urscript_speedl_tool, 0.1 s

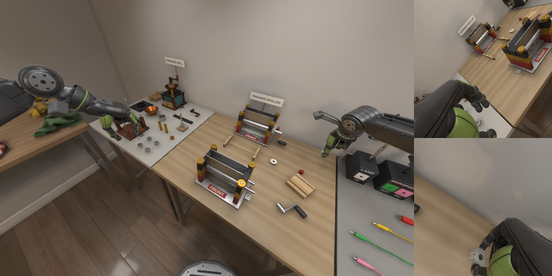R 507 458 412, -6 99 -16, 67 16 73, 14, tips 15 26 124, 15 66 125, 7 45 65, -10 42 58, -22 41 52. L -273 316 368, 0 100 0, -82 0 -58, 36, tips 15 -21 125, 24 -72 125, 6 -73 126, -10 -41 66, -21 -39 60. Base. Camera 548, 0 67 74, 100 0 0

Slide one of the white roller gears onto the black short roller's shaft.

speedl(in_tool([0.066, -0.225, -0.052, 0.44, 0.51, 0.25]), a=5) # right
rq_move(255) # right
set_thumb([0.000, 0.011, -0.006]) # right
set_index([0.000, -0.011, -0.005]) # right
set_middle([0.000, 0.000, 0.000]) # right
set_ring([0.000, 0.000, 0.000]) # right
set_little([-0.003, 0.000, -0.011]) # right
speedl(in_tool([0.000, 0.000, 0.000, 0.00, 0.00, 0.00]), a=5) # left
rq_move(158) # left
set_thumb([0.000, 0.000, 0.000]) # left
set_index([0.000, 0.000, 0.000]) # left
set_middle([0.000, 0.000, 0.000]) # left
set_ring([0.000, 0.000, 0.000]) # left
set_little([0.000, 0.000, 0.000]) # left
set_base([0.000, 0.000, 0.00])
